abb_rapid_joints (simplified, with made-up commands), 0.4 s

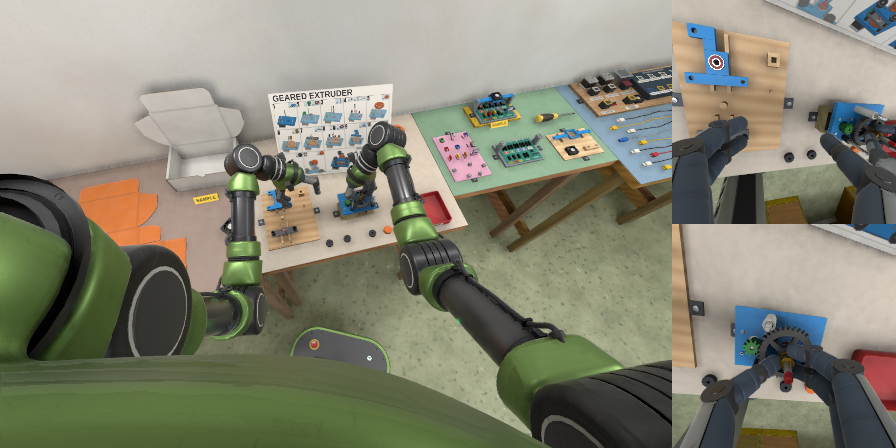R joints -22 34 62 36 -105 79, 586 47 95, 3 -4 -100, 64 -77 5, 5, tips 0 -11 144, 12 12 146, -12 10 146. L joints 16 4 105 53 -93 112, 525 220 127, 11 -22 -97, 44 -87 24, 79, tips 0 49 146, 12 -47 147, -12 -48 147. Torso joints 726. Base. Head 13 63. Camera 96 15 861, 44 10 -89, 22 -98 0
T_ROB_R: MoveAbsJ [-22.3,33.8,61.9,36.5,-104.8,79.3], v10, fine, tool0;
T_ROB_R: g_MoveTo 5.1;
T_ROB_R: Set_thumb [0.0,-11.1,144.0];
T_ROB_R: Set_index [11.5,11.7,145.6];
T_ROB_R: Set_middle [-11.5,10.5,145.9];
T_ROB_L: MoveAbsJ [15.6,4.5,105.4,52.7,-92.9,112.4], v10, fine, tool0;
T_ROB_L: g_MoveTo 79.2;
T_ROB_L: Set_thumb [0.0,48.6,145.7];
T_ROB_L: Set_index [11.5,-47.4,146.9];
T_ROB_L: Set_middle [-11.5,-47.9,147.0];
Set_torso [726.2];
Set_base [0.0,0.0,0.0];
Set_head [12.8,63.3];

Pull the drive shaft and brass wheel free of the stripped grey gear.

T_ROB_R: MoveAbsJ [-22.2,33.8,62.5,36.6,-105.4,79.7], v20, fine, tool0;
T_ROB_R: g_MoveTo 0.0;
T_ROB_R: Set_thumb [0.0,-4.7,141.0];
T_ROB_R: Set_index [11.5,6.2,143.8];
T_ROB_R: Set_middle [-11.5,5.5,143.9];
T_ROB_L: g_MoveTo 79.7;
T_ROB_L: Set_thumb [0.0,48.9,145.7];
T_ROB_L: Set_index [11.5,-47.5,146.9];
T_ROB_L: Set_middle [-11.5,-48.3,147.0];
